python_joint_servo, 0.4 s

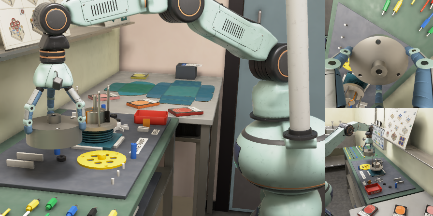R joints -39 52 45 -5 77 40, 516 421 150, 0 0 -100, 100 0 0, 127, tips 0 -71 148, 62 36 147, -62 36 147. Torso joints 286. Base. Camera 67 1431 465, 17 -95 -24, -98 -18 3
arm.servo_j([-0.682, 0.905, 0.791, -0.082, 1.346, 0.697])
arm.gripper.move(0.127)
arm.move_thumb(0.000, -0.071, 0.148)
arm.move_index(0.062, 0.036, 0.147)
arm.move_middle(-0.062, 0.036, 0.147)
torso.move(0.286)
base.move(0.000, 0.000, 0.000)

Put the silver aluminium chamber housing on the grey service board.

arm.servo_j([-0.676, 0.964, 0.890, -0.085, 1.183, 0.703])
arm.gripper.move(0.113)
arm.move_thumb(0.000, -0.033, 0.147)
arm.move_index(0.011, 0.006, 0.141)
arm.move_middle(-0.011, 0.007, 0.142)
